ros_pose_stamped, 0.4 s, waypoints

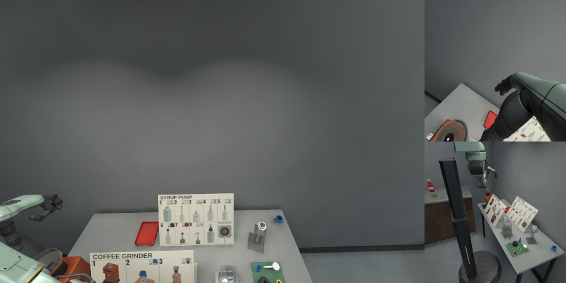R 396 595 461, 0 0 -100, 100 0 0, 115, tips 19 -13 147, 30 125 149, 8 126 150, -13 48 80. Base. Head 0 34. Camera 118 1 993, 82 0 -57, 0 -100 0
pose: {position: {x: 0.3960, y: 0.5954, z: 0.4605}, orientation: {x: 0.707, y: 0.707, z: 0.000, w: 0.001}}
gripper: {position: 0.1152}
thumb: {thumb_x: 0.0194, thumb_y: -0.0131, thumb_z: 0.1475}
index: {index_x: 0.0304, index_y: 0.1250, index_z: 0.1492}
middle: {middle_x: 0.0080, middle_y: 0.1257, middle_z: 0.1499}
ring: {ring_x: -0.0132, ring_y: 0.0484, ring_z: 0.0797}
base: {forward: 0.0000, left: 0.0000, turn_left: 0.000}
head: {pan: -0.002, tilt: 0.601}

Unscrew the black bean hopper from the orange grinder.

pose: {position: {x: 0.3972, y: 0.5945, z: 0.4605}, orientation: {x: 0.707, y: 0.707, z: 0.000, w: 0.000}}
thumb: {thumb_x: 0.0193, thumb_y: -0.0128, thumb_z: 0.1476}
index: {index_x: 0.0299, index_y: 0.1251, index_z: 0.1491}
middle: {middle_x: 0.0077, middle_y: 0.1257, middle_z: 0.1499}
ring: {ring_x: -0.0130, ring_y: 0.0485, ring_z: 0.0803}
base: {forward: 0.0061, left: 0.0001, turn_left: 0.022}
